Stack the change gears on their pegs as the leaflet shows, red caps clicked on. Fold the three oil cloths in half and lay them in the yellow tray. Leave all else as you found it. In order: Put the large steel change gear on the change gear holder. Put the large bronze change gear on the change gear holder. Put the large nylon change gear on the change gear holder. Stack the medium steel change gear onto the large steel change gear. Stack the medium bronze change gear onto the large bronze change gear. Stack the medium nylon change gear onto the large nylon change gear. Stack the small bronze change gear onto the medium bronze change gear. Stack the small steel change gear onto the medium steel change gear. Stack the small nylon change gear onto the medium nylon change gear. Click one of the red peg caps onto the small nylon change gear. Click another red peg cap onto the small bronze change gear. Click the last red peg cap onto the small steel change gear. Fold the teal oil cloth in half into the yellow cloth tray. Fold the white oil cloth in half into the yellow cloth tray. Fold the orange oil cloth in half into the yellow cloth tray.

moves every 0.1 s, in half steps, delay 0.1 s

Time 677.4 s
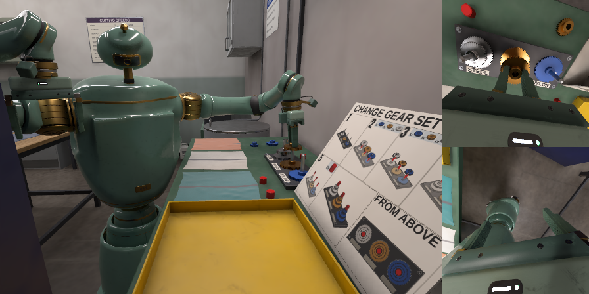C515 R397529390500600500419500441110e337505364 L562558462510599500504500400026e538527529

hold
hold
hold
L500510502
L500524502
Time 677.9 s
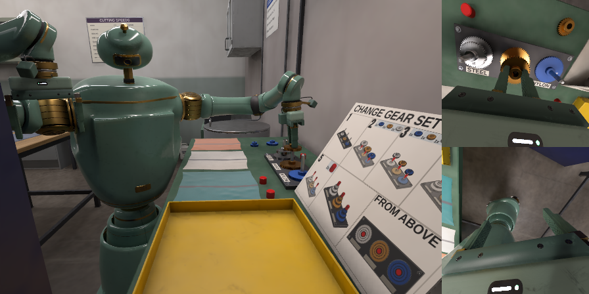C515 R397529390500600500419500441110e337505364 L562559462510599500504500400026e538527529

L500532502
L500532502
L498528502
L498524502
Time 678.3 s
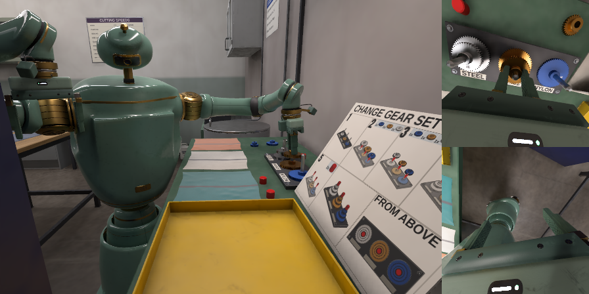C515 R397529390500600500419500441110e337505364 L562566462510599500504500400026e538529530

L500518502
L500512502
hold
hold
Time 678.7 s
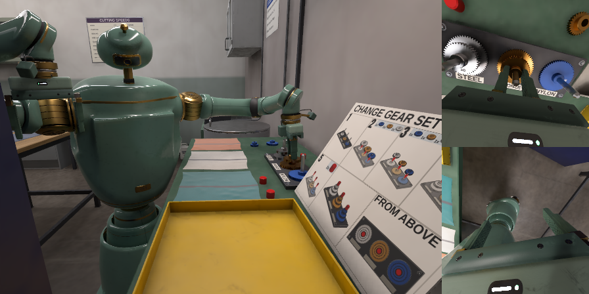C515 R397529390500600500419500441110e337505364 L562569462510600500504499400026e537530531

L500500502502500498520
L500498502
L498498502500500500500
hold
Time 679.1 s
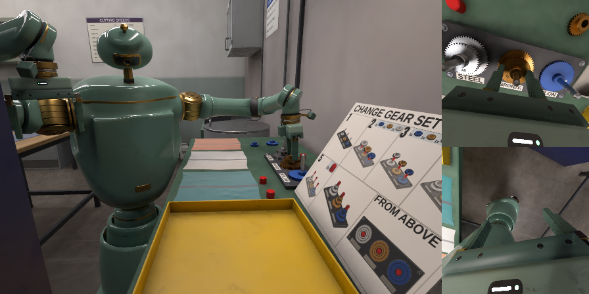C515 R398529390500600500419500441110e337505364 L562569462510599500504500400046e537530531

hold
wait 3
L500466500
L500432500
L499418506
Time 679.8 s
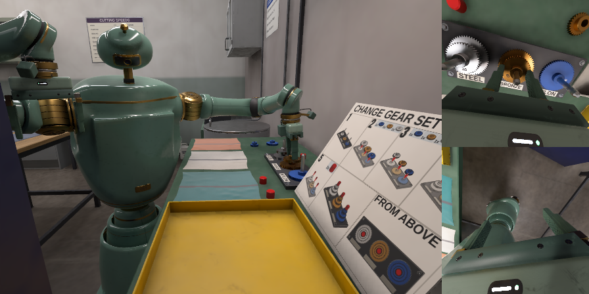C515 R398529390500600500419500441110e337505364 L562565462510599500504500400046e538528530

L500426518
L502450552500496500500
L504480588500492500500
L501496606500490500500
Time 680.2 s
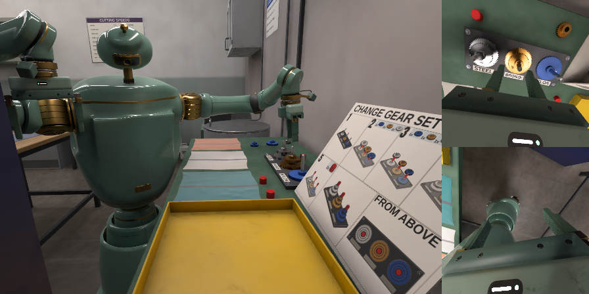C515 R397529389500600500419500441110e337505364 L562552470511599500506500400046e535524537

L501502608500490502500
L501502606500490502500
L501504606502490502500
L501504606502490500500e440488569
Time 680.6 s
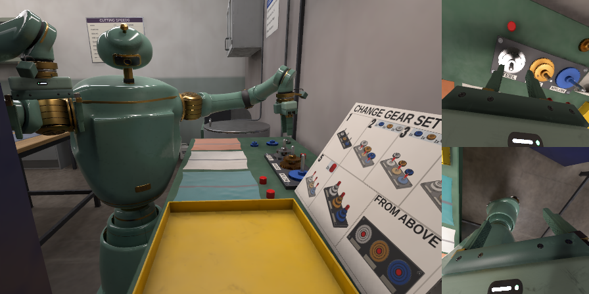C515 R397529390500600500419500441110e337505364 L563552492510599501513499401046e523519556

L503504606500492500500e437494564
L501504606500492500500e437498558
L501504606500490500500e440502549
L501504608500490500500e445506541
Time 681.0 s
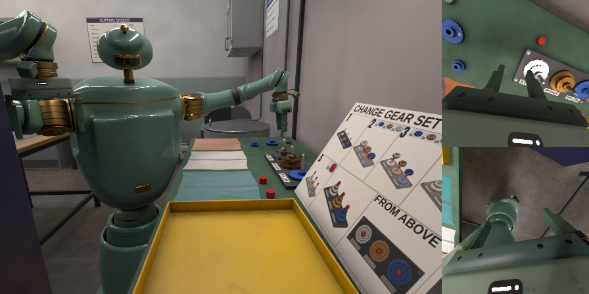C515 R397529390500600500419500441110e337505364 L564553515511599502519499402046e510519568

L503504606502490502500e447510537
L503506606502492502500e450508530
L501508604502492500500e454514526
L500518594500492500500e460522522
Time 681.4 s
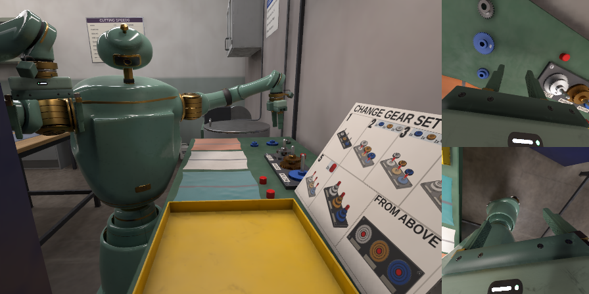C515 R397529390500600500419500441110e337505364 L564555538510599502526500403046e499521575

L501532582500492500500e471530515
L501544562
L502552546
L501556534
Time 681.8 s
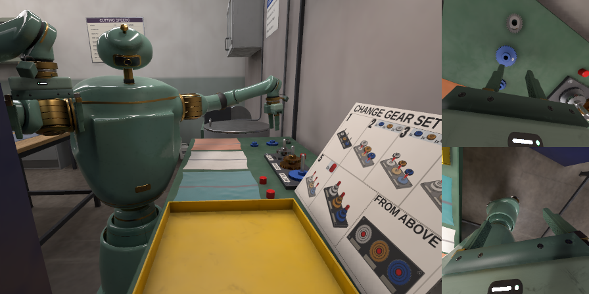C515 R397529390500600500419500441110e337505364 L565562554510599503530500405046e493528578

L499554530e490542501
L500534518e492528501
Le498508500
hold
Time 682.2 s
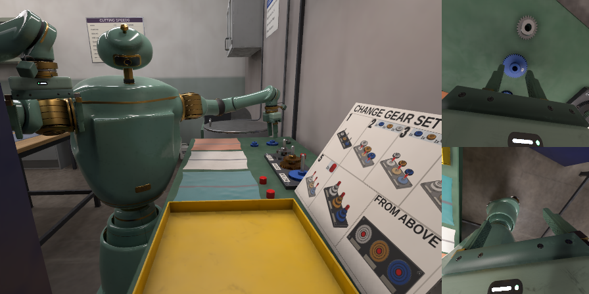C515 R398529390500600500419500441110e337505364 L565571559510599503530500405046e491534578

hold
L500512502
L500526500
L500530500
